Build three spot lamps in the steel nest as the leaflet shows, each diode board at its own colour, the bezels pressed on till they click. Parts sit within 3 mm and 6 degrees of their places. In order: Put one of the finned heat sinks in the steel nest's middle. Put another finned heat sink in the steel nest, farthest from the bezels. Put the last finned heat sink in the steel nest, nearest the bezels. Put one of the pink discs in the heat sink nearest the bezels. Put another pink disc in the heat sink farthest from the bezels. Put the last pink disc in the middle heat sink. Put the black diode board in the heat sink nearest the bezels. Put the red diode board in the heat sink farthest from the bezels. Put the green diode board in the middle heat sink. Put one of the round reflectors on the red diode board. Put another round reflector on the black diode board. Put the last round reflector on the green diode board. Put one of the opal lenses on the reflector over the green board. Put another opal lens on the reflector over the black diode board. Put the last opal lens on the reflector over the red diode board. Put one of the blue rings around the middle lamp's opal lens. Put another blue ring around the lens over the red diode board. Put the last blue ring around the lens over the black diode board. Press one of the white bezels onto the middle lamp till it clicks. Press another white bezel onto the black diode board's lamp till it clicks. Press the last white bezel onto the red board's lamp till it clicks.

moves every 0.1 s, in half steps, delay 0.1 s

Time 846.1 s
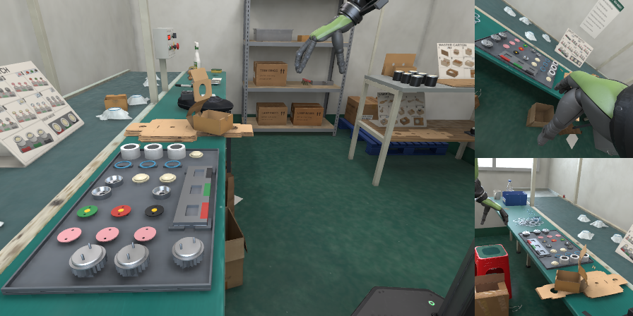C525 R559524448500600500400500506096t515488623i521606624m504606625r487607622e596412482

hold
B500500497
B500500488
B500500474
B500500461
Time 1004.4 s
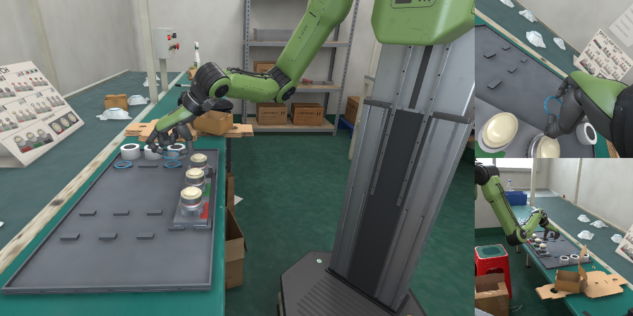C525 R462575409497600502400498493025t516519607i516575608m506544564r490542557e537540466

R568500436498466496500
R553516451498474496500
R534528468498484498500
R515522483498492498500
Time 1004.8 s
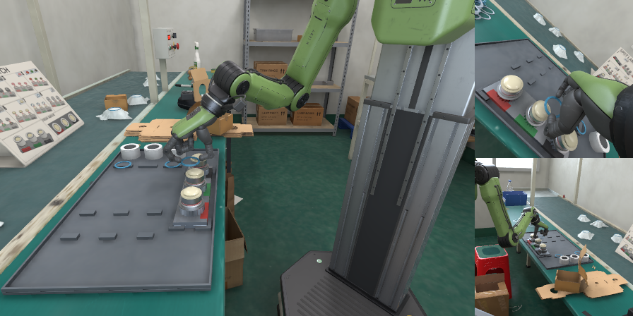C525 R475576398499600501404499472025t516519607i516575608m506544563r490542556e545544460

hold
hold
R502500498
hold
hold
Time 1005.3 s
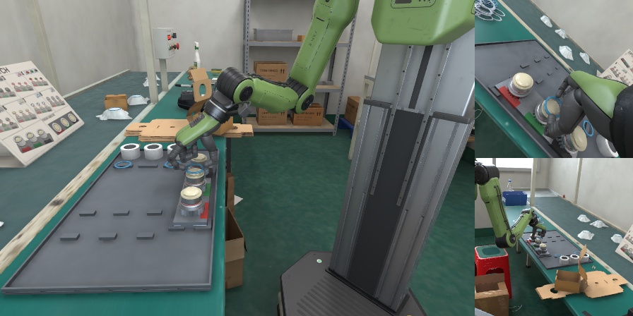C525 R476578397500600500405500470025t516519607i516575608m506544563r490542556e546545459

R500504500
R500506500
R500508500
R500508500498500500500
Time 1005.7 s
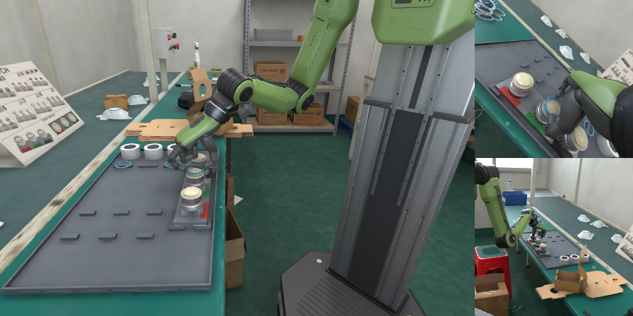C525 R476578397500600500405500470025t516519607i516575608m506544563r490542556e546545459

R500508500
R500506500t500505499i501494499m500501500r500501499
Rt500502500i500498500r500501500
Rt500499500i500501500m500499500r500499500
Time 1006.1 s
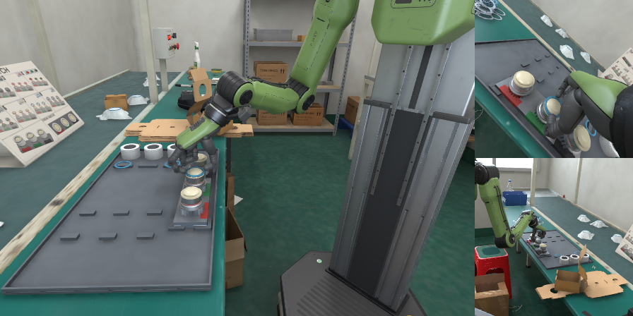C525 R476580397500600499404500470026t516519607i516574608m506544563r490543556e547545460

Rt500498500i500502499m500499500r500499501
Rt500496502i500504500
Rt499496502i499505502m500500504r500499503
Rm500500506r500499505
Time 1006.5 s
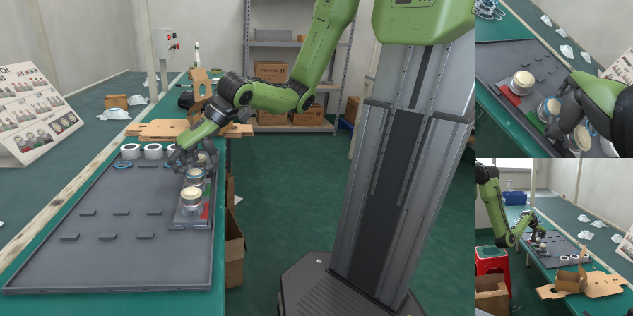C525 R476580397500600499404500470029t516516608i516577608m506544563r490542557e547545460

Rm500501507r500499505
Rm500500506r500499506
Rm500500505
Rr500500503
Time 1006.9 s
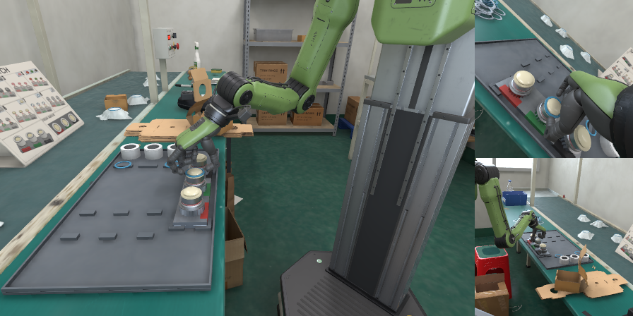C525 R476580397500600499405500470033t515514609i515580610m506544571r490540564e547545460

Rm500500502
Rr500500501
R498496502i500499499
R487476509502504502500
R469456518504510504500
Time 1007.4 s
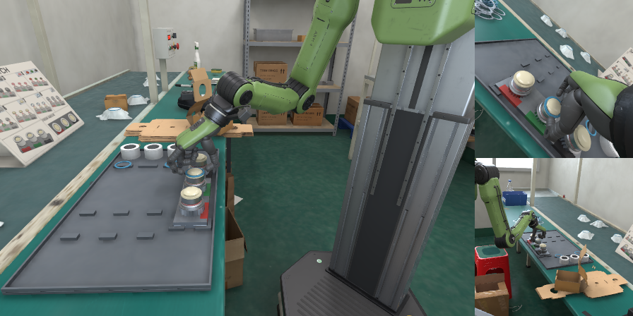C525 R475579397500600500404500471032t515514609i515579609m506544574r490540566e546545460

R440462534504520506500t501500499
R417484549504526506500
R406504558504530504500
R404514560504530504500
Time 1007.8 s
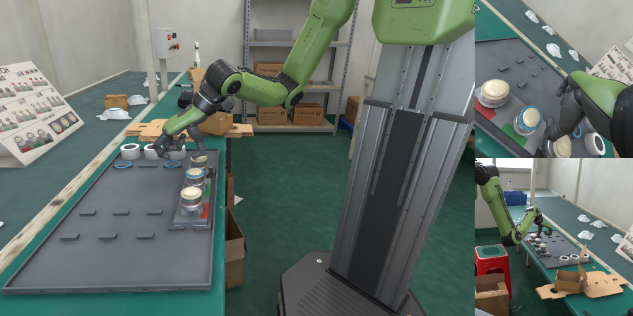C525 R462574405496600503401496485032t516514608i516579609m506544574r490540566e534540463

R404522560502530504500
R404526560500530502500
R406528560500530502500
R406530560498528500500
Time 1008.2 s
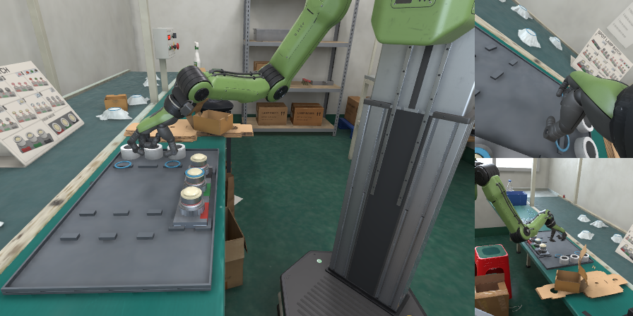C525 R442579417496600504400495508032t516514608i516579609m506544574r490540566e523535462

R406532560498528500500
R408530559496528498500
R423526551494524498500
R444520539494518500500
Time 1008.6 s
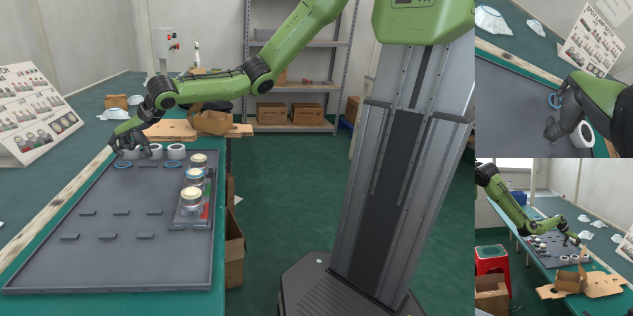C525 R422586429498600503404498528032t516514608i516579609m506544574r490540566e511528453

R470510524498510500500
hold
hold
hold
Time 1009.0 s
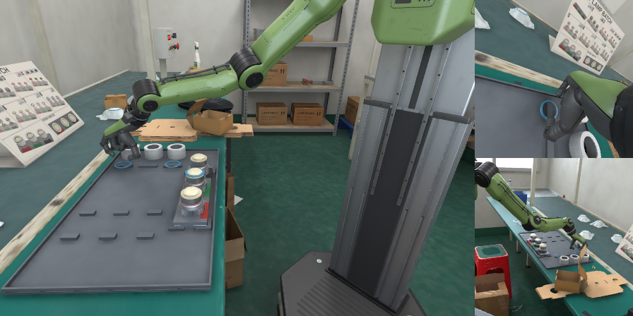C525 R417588432499600501406499534032t516514608i516579609m506544574r490540566e508526451

hold
hold
R500500500
R498500500
hold
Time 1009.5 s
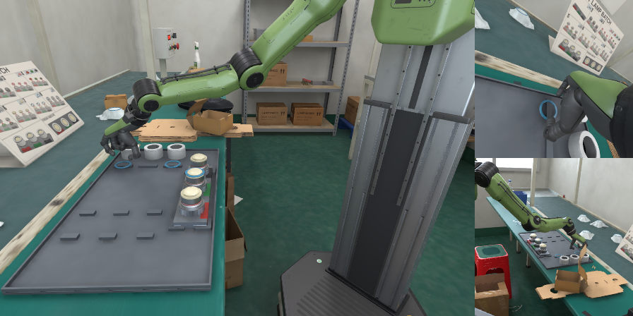C525 R417588433499600501406499534032t516514608i516579609m506544574r490540566e508526451

hold
hold
R500512500498500500500
R500522500
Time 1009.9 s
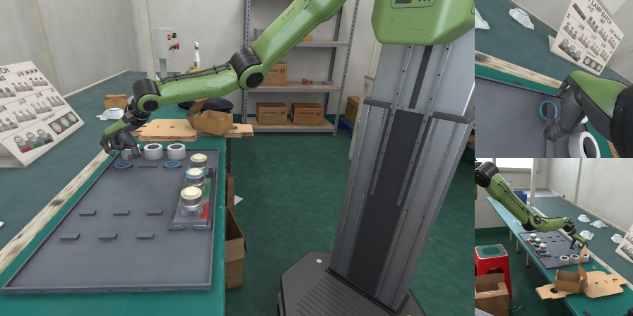C525 R416588433499600501406499534032t516514608i516579609m506544574r490540566e508525451

R500526498498500500500
R500524498498500500500t500504499i500496499
R502518500498500500500t501505499i501495499
R502508500
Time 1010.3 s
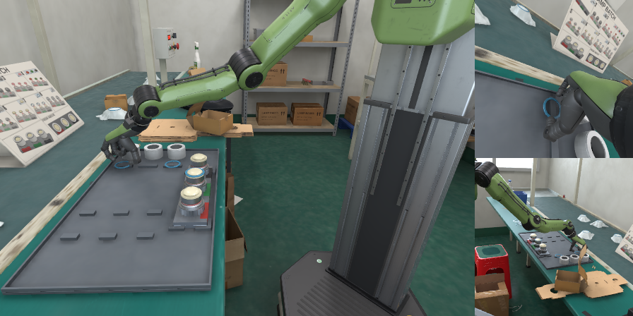C525 R416593432500600499406500534029t516516607i516577608m506544574r490540566e508525449

R500502500i501495500
Rt500503500i500497500
Rt499502499i500498499
Rt500505498i501496498m500500497r500500497
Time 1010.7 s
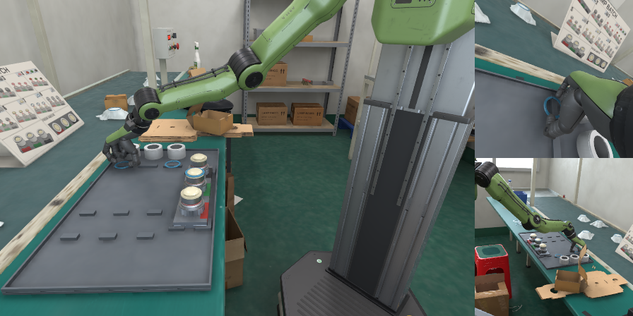C525 R416594432499600499406500534025t517518607i516574608m506544574r490540566e508525449

R504500496t500507498i501493497
R519490481502492500500m500500497r500500497
R538480462504484502500m500500497r500500497
R557470447506476502500m500500497
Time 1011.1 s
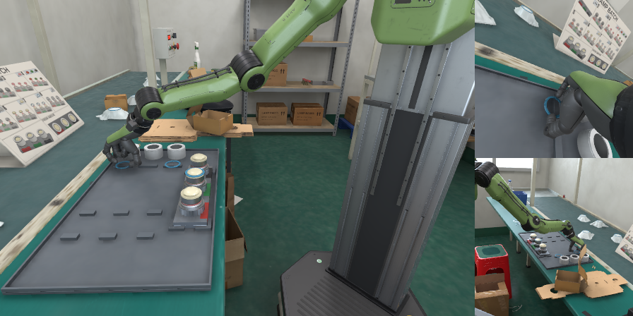C525 R420592429499600500404499528025t516519607i516575608m506544570r490540562e511528451

R566466438506472502500m500500497r500500497
R568466432504470502500
R570466428502470500500m500500497r500501497
R573466426502470500500
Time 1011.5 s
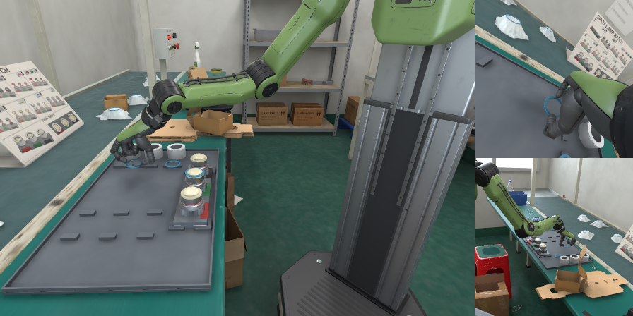C525 R434584416496600503400496508025t516519607i516575608m506544567r490540559e521535456

R571468426502470500500
R571470426502470498500m500501497r500501498
R573470426502470498500
R573472426500470498500
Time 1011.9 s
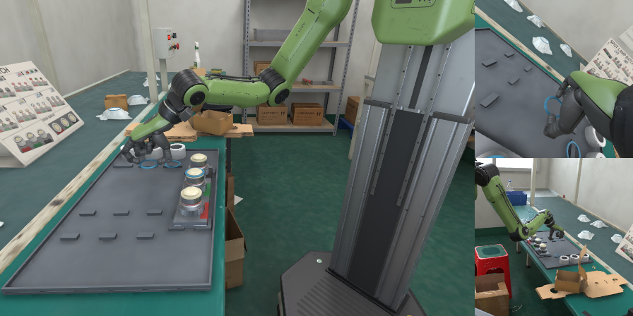C525 R449577401496600503401496485026t516519607i516575608m506545563r490542556e529539454

R573474426500470498500
R573478424500468496500
R575482424498468496500
R575492426498470496500
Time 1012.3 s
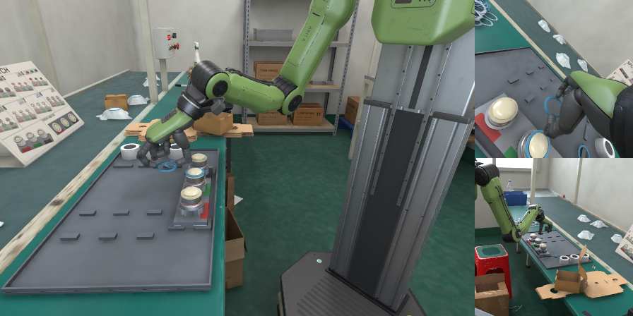C525 R465572386497600502407498463026t516519607i516575608m506545563r490542556e537544446

R570506430496470496500
R553526447496478496500
R532538468498486496500
R515528485
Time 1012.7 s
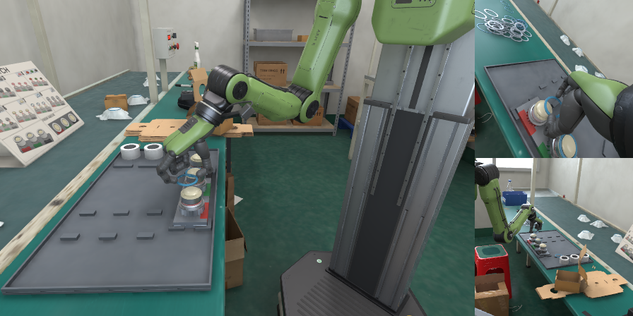C525 R476576375499600500414500448026t516519607i516575608m506545563r490542556e546547439

hold
hold
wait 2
R502502500
hold
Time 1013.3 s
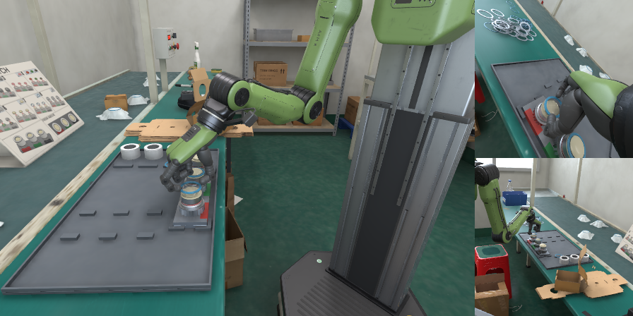C525 R477577374500600500415500448026t516519607i516575608m506545563r490542556e547547439

R502504500
R500506500
R500508500
R500508500
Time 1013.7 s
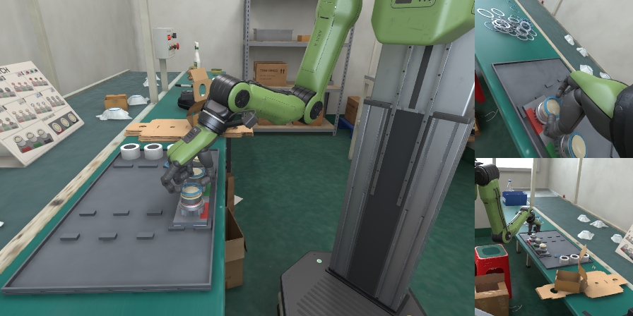C525 R477579374500600500415500448026t516519607i516575608m506545563r490542556e547547439

R500508500
R500506500t501505499i501494498r500501500
R500504500t500502500i500498500
Rt500499500i500501500r500499500
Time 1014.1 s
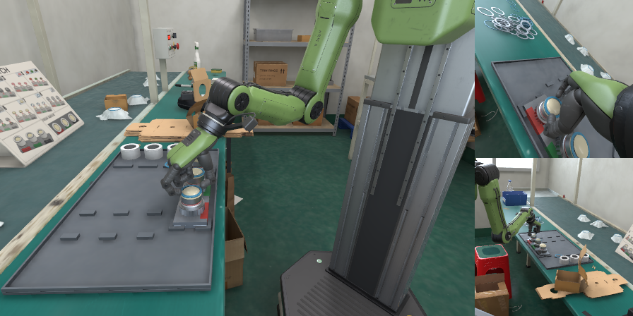C525 R477580374500600500415500448026t517519607i516574608m506545563r490543556e547547439

Rt499498500i500502500r500499500
Rt499496502i499504500
Rt499496502i499505502m500499504r500499503
Rm500500506r500499505
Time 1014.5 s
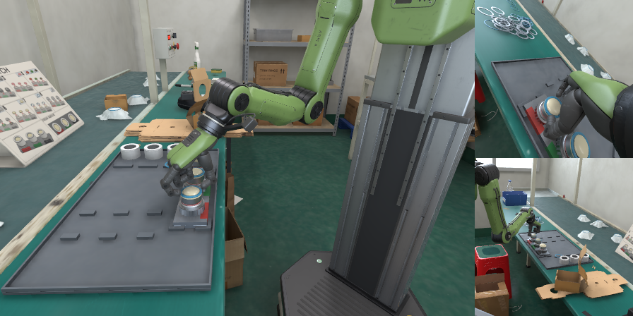C525 R477580374500600500415500448031t516515609i516578608m506544564r490541557e547547439

Rm500500506r500499505
Rm500500506r500499506
Rm500499505r500500505
Rm500499504r500500504
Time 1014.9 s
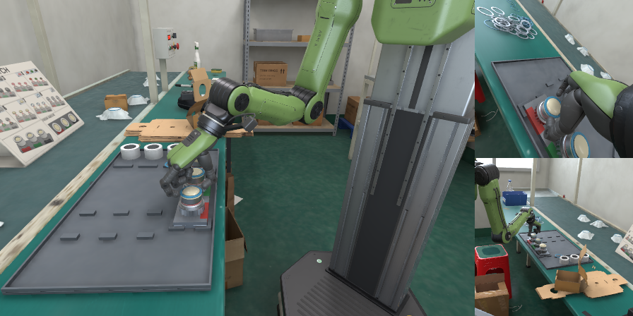C525 R477580374500600500415500448033t515514609i515580610m506544572r490540564e547547439

hold
Rm500500501
R502498500
R502486500
R502476500
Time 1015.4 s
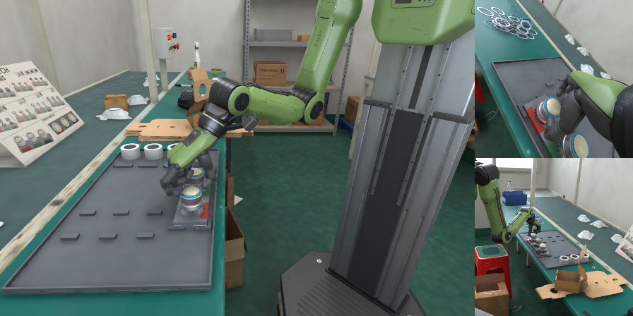C525 R477579375500600500415500448032t515514609i515580610m506543574r490540566e547547439

R500480498
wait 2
R500500500
B500500499
B500500489
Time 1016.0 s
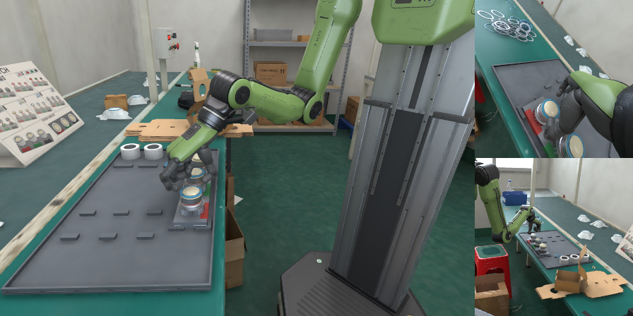C525 R477576374500600500415500448032t515514609i515580610m506543574r490540566e547547439

B500500475
R500500502 B500500465
B500500470
B500500484
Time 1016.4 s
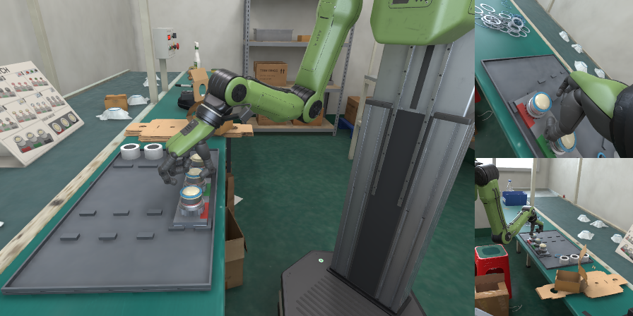C525 R474576384500600500411500454032t515514609i515580610m506543574r490540566e548547444

hold
hold
hold
hold
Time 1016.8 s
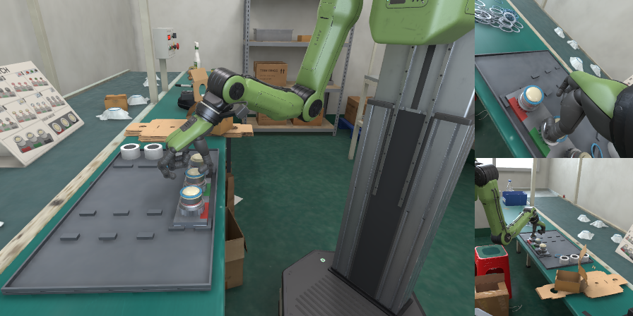C525 R473577386500600500410500456032t515514609i515580610m506543574r490540566e548547444

R498498506500502500500t500500499i500499499
R488492527500510500500
R479488555502520502500
R469484580502528504500
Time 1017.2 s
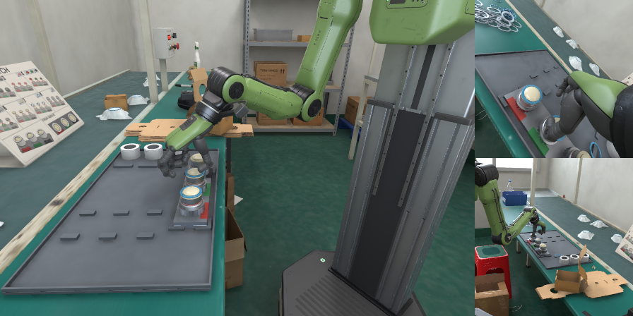C525 R472575390500600500408500460032t515514608i516579609m506543574r490540566e546546449

R462482594504532504500
R458482600504536504500
R458488602504536504500
R458500604504536504500
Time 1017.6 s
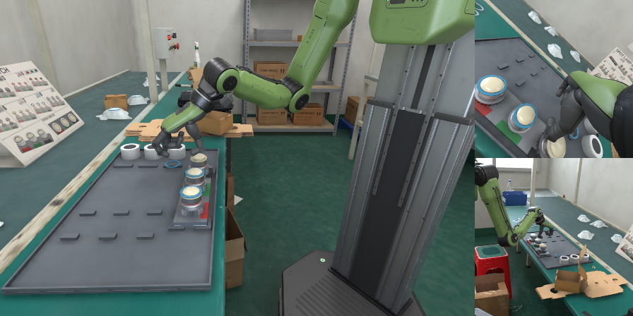C525 R464572410497600503401498483032t515514608i516579609m506543574r490540566e540542465

R458512602504536504500
R462536594502532502500
R467558578500526500500
R479568551498516498500
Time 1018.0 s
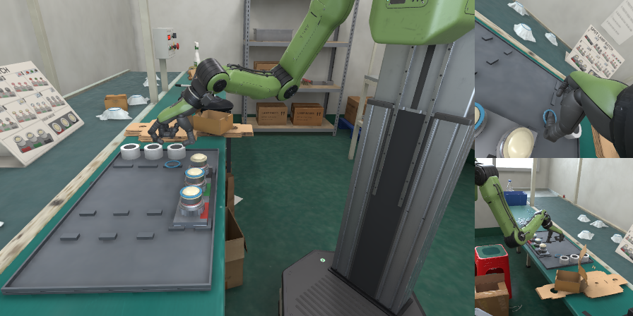C525 R455578430496600505400496508032t515514608i516579609m506543574r490540566e537537476

R490562525496508498500
R497536510
R500512504
R500500500500500500500
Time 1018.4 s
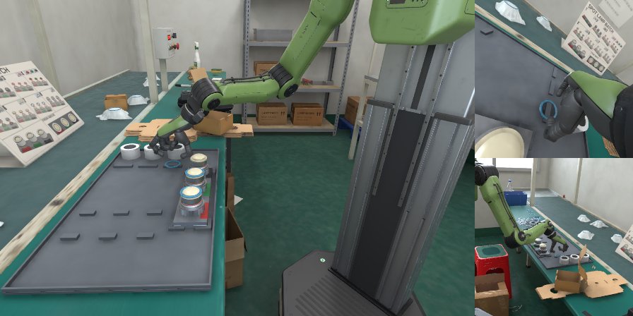C525 R453588435498600503401498514032t515514608i516579609m506543574r490540566e537537476

hold
R500500500
R500510500498502498500
R500522498
R498526498496502498500
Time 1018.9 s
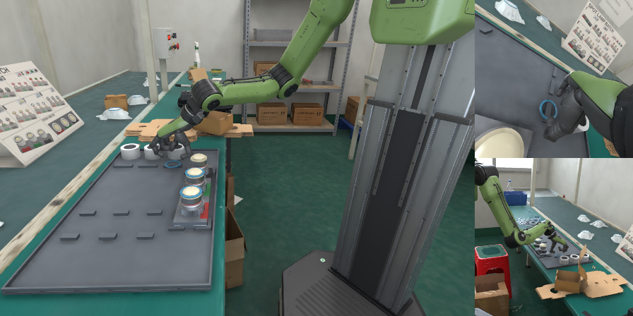C525 R453590435499600503401498515032t515514608i516579609m506543574r490540566e538538475

R498522500t501504499i501496499
R500514500t501505498
R500508500i501496499
R500504500500500500500t501504499i501494499
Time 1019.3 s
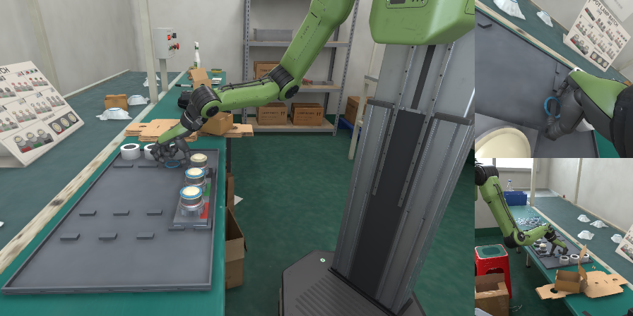C525 R453594434500600501401500515026t516518607i516576608m506543574r490540566e538538474

Rt500504500
Rt500501500i500499499
Rt500503499i500497498m500500499r500500499
Rt500506499i500494498m500500497r500500497
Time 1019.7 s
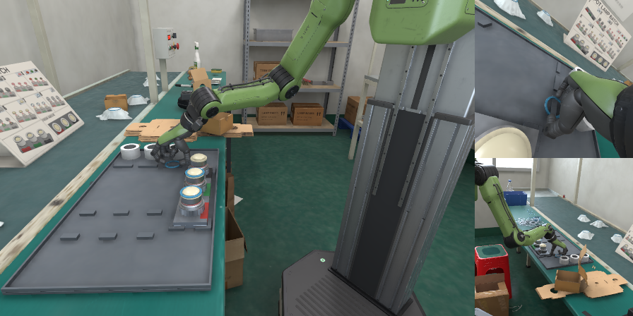C525 R453594434500600501401500515025t516519607i517574608m506543574r490540566e538538474

Ri501493498
Rm500500497r500500497
R502500502t500506498m500500497r500500497
Rm500500497
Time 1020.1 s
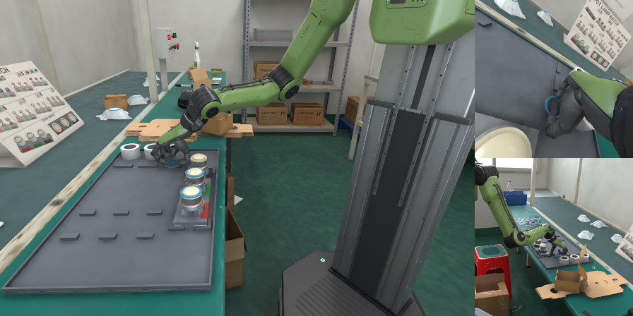C525 R453594434500600501401500515025t516519607i516574607m506543570r490540562e538538474

Rm500500497r500500497
hold
Rm500500497r500501497
R502486500
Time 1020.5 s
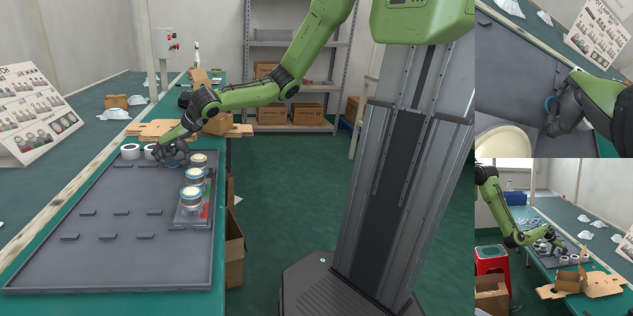C525 R453594435500600501401500515025t516519607i517575608m506543567r490541559e538538474

R504462496502500502500m500500497r500501498
R515440489504496504500
R529428478504490504500
R546430467504486502500m500501499r500501499
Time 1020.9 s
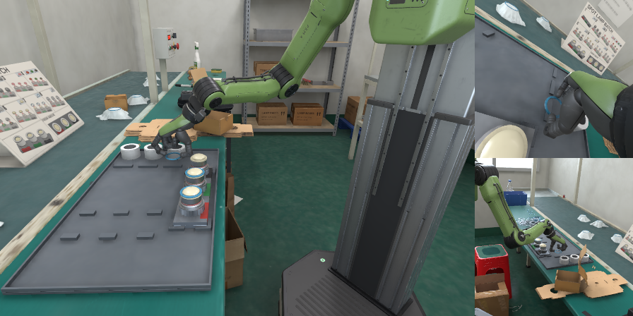C525 R457583432497600503401497512025t516519607i517575608m506543564r490542557e539537477

R559438455502482500500
R567458448500478498500
R571480444496476496500
R561504454496480494500
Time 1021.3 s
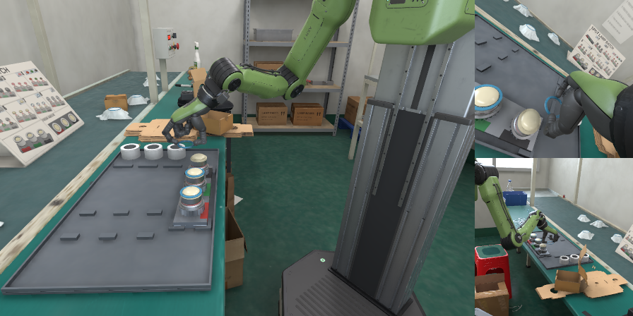C525 R470573423497600503400497497025t516519607i517575608m506544563r490542556e545539477

R542526470494488494500
R521532485496494496500
hold
R502506496
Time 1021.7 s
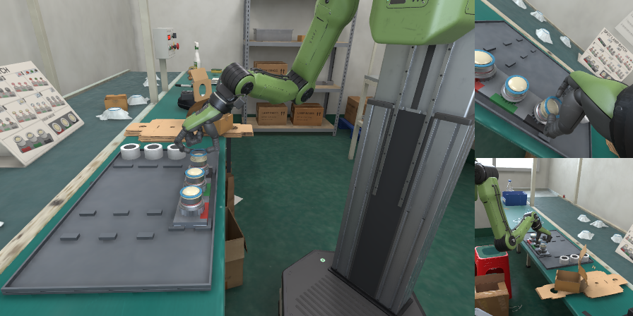C525 R475578419500600501400500491025t516519607i517575608m506544563r490542556e550542475

R500500496
hold
R500500498
R500502498
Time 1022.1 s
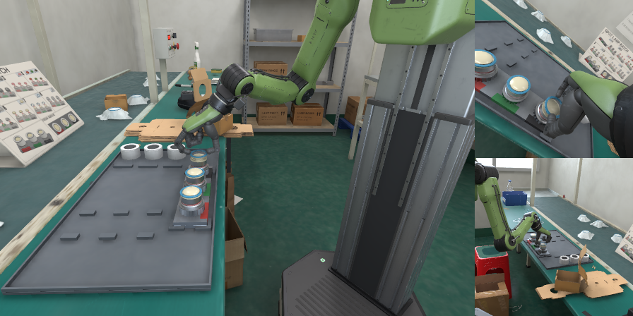C525 R476578418500600500400500491025t516519607i517575608m506544563r490542556e550542475

R498502498498500500500
R500504498
R500506498
R500506500
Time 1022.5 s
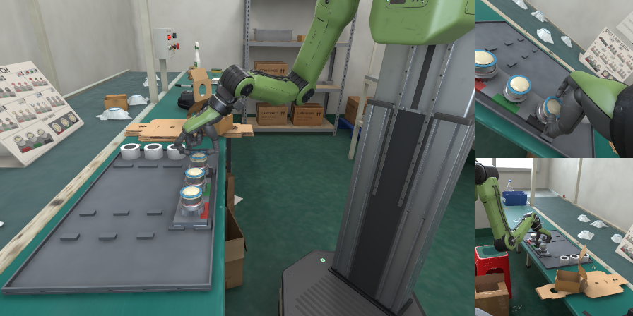C525 R475579418500600500400500491025t516519607i517575608m506544563r490542556e550542474

R500506500
R500508500
Rt500503499i501496499
Rt500499500i500499500
